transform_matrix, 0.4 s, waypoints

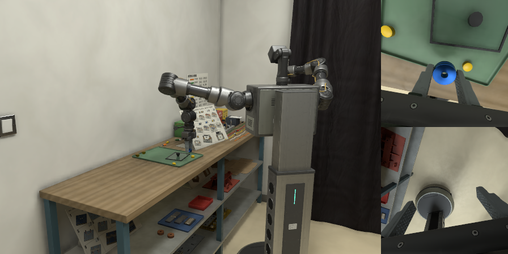R 569 -273 256, 0 0 -100, 0 -100 0, 110. L 263 492 74, 0 0 -100, 82 -58 0, 39. Base. Camera -1605 785 612, 97 -16 -20, -16 -99 0
right matrix: 1.000 0.000 -0.002 0.569 0.000 -1.000 -0.001 -0.273 -0.002 0.001 -1.000 0.256; gripper: 0.110
left matrix: 0.577 0.817 0.004 0.263 0.817 -0.577 0.002 0.492 0.004 0.002 -1.000 0.074; gripper: 0.039
base: 0.000 0.000 0.000

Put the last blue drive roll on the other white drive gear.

right matrix: 1.000 0.000 -0.001 0.568 0.000 -1.000 0.000 -0.273 -0.001 0.000 -1.000 0.256
left matrix: 0.577 0.816 0.003 0.280 0.816 -0.577 -0.006 0.487 -0.003 0.006 -1.000 0.227; gripper: 0.029
